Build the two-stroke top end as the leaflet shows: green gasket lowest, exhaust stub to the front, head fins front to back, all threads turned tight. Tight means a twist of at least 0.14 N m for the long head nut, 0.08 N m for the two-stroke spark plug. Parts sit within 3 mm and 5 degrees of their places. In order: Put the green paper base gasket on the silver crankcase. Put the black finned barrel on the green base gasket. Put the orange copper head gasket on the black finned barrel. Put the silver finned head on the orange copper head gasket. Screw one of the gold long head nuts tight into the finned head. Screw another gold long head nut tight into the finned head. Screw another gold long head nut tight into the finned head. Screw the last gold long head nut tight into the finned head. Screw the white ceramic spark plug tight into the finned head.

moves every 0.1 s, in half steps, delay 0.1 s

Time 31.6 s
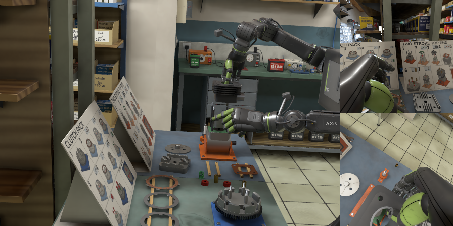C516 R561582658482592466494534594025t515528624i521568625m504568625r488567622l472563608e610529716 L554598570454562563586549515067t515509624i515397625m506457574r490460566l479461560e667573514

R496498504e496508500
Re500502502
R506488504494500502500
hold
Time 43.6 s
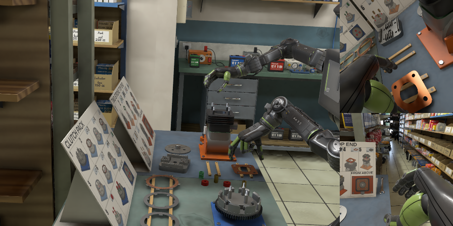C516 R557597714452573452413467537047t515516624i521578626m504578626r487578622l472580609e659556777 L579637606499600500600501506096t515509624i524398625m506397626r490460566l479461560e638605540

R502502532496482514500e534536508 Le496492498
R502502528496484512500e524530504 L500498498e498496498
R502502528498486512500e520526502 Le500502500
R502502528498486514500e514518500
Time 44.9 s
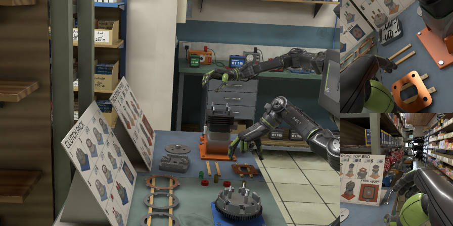C516 R557599727453562438414452517047t515516624i521578626m504578626r487578622l472580609e670567779 L579637606499600500600501506096t515509624i524398625m506397626r490460566l479461560e638605539

hold
hold
L502500498
hold
L502512498
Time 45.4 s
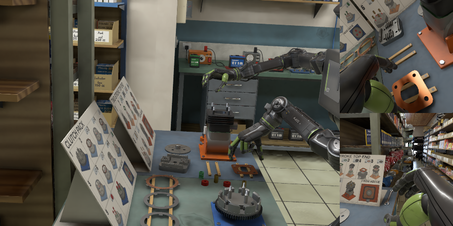C516 R557599727453562438414452517047t515516624i521578626m504578626r487578622l472580609e669567779 L579637605499600500600501506096t515509624i524398625m506397626r490460566l479461560e638605539

R502498498 L500530498
L500540500
L500540500502502502500
L500532498
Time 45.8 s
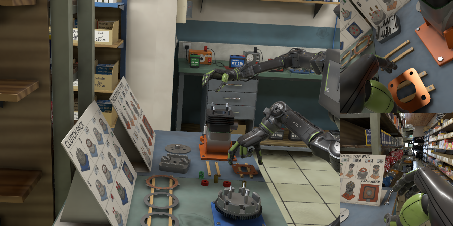C516 R557599727453562438414452517047t515516624i521578626m504578626r487578622l472580609e669567779 L579643605499600500600501506096t515509624i524398625m506397626r490460566l479461560e640607539

L502524498500500500500
L502514498
hold
hold
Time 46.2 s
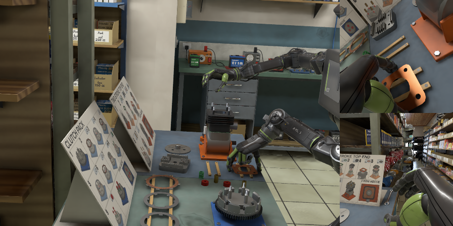C516 R557599727453562438414452517047t515516624i521578626m504578626r487578622l472580609e669567779 L578648606499600500600501506096t515509624i524398625m506397625r490460566l479461560e642608540

L502500498t500497501i500502501m500502500
Lt500493500i500506500m500505500
Lt500494500i500505500
Lt500496500i500503499m500505500
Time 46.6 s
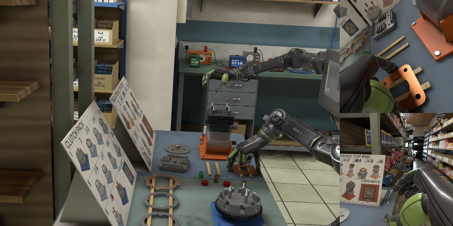C516 R557599727453562438414452517047t515516624i521578626m504578626r487578622l472580609e669567779 L578648606498600500600502506089t515505625i523403626m506399625r490460566l479461560e642608540

Lt500495500i500504500m500506500
Lt500494500i500505500
Lt500499500i500501500m500506500
Lm500506500
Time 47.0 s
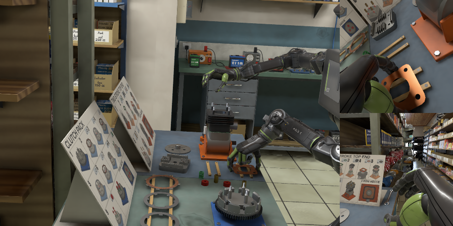C516 R557599727453562438414452517047t515516624i521578626m504578626r487578622l472580609e669567779 L578648605499600500600501506083t515502624i524404625m506403625r490460566l479461560e642608540

Lt500497501i500502501m500501501
Lt500491501i500504501m500501501r500500499
Lt500486501i500506501m500504501r500500497l500500498
Lt500483501i500508501m500506500
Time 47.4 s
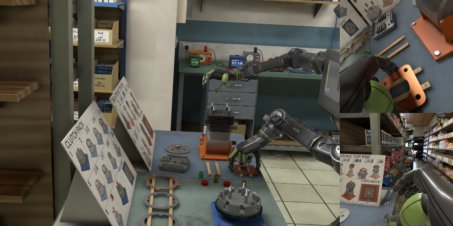C516 R557599727453562438414452517047t515516624i521578626m504578626r487578622l472580609e669567779 L579648606498600500600502506082t515502624i524405626m506404625r490460566l479461559e642608540

Lt500485501m500507500r500500497l501500497
Lr500500497
Lr500500497l501499497
Lr500500497
hold
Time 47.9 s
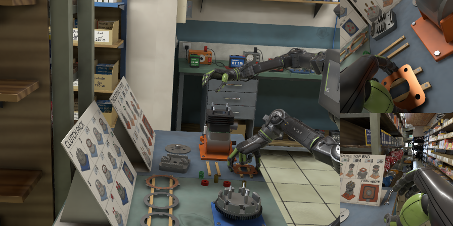C516 R557599727453562438414452517047t515516624i521578626m504578626r487578622l472580609e669567779 L578648606498600500600502506081t515501624i524405626m506404625r490460561l479461556e642608540

Lr500499497l500500498
L502494498
L502486498
L500470500t501485500i499508500r499499498l500499499
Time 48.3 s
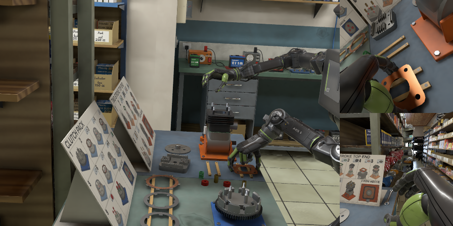C516 R557599727453562438414452517047t515516624i521578626m504578626r487578622l472580609e669567779 L579648605499600500600501506081t515501624i524405626m506404625r491459558l479460553e642608539

L500456502
L494434510e468478506
L486414520500502500500t501485501r500498499l500499499
L482400528500504500500
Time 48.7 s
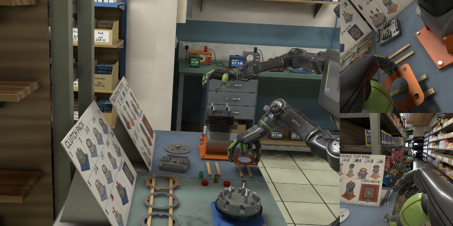C516 R557599727453562438414452517047t515516624i521578626m504578626r487578622l472580609e669567779 L577637607499600500600501506081t515501624i524405625m506404625r490459556l478459552e638606540

L482396530
L482394530500502500500
L482394530500504500500
L482394530e436432534
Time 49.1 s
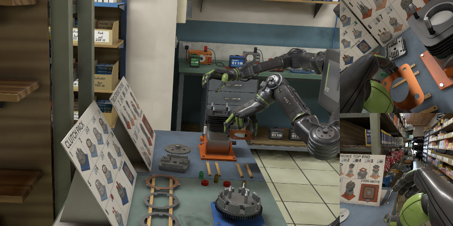C516 R556599727453562438414452517047t515516624i521578626m504578626r487578622l472580609e669567779 L573615614499600500600501503081t515501624i524405625m506404625r490457556l478458551e625599548

L482394530500502500500e438404522
L478398534500502500500e446392518
L474406542500504500500e454388526
L464442558e462406536
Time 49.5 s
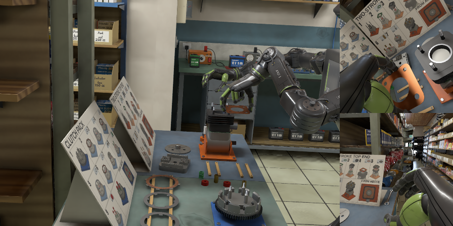C516 R557599727453562438414452517047t515516624i521578626m504578626r487578622l472580609e669567779 L568593622499600500600501501081t515501624i524405625m506404625r490457556l478458551e612581554

L454486576502502500500e466446556
L456518574502502500500e472486564
L464530558e482506550
L480524532
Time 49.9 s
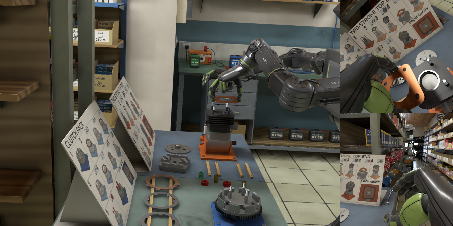C516 R556599727453562438414452517047t515516624i521578626m504578626r487578622l472580609e669567779 L559591637500600500600500500081t515501624i524405625m506404625r490457556l478458551e605568565

L496510508502502502500
hold
L502498496
hold
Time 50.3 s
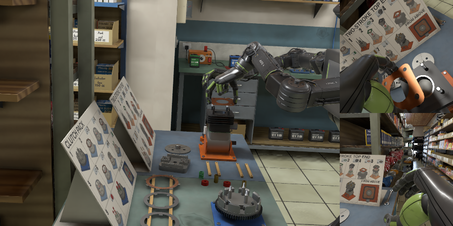C516 R557599727453562438414452517047t515516624i521578626m504578626r487578622l472580609e669567779 L557593639499600500600501499081t515501624i524405625m506404625r490457556l478458551e604569568

hold
L502502510496498500500
L504506524492498502500
L504510536490498502500
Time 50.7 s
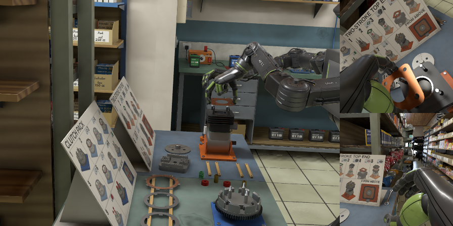C516 R557599727453562438414452517047t515516624i521578626m504578626r487578622l472580609e669567779 L557594641499600498600501500081t515501624i524405625m506404625r490457556l478458551e604569570

L502512538490498502500
L502512528
L504514514496500500500
L502512502
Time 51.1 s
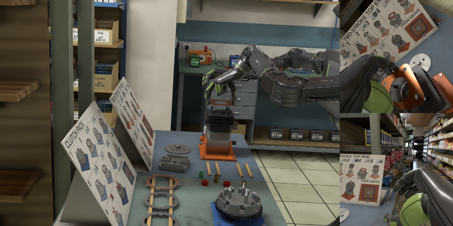C516 R557599727453562438414452517047t515516624i521578626m504578626r487578622l472580609e669567779 L557597648498600493600502501081t515501624i524405625m506404625r490457556l478458551e601568578

L500508498
hold
L504500496
L506500498
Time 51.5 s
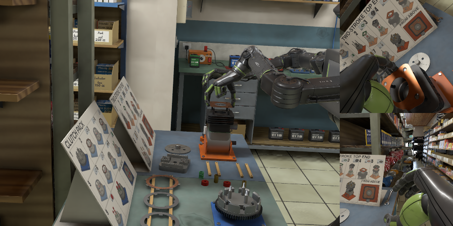C516 R557599727453562438414452517047t515516624i521578626m504578626r487578622l472580609e669567779 L557599648498600492600502500081t515501624i524405625m506405625r490457556l478458551e601569579

hold
L504500500
L502500502
L500500500
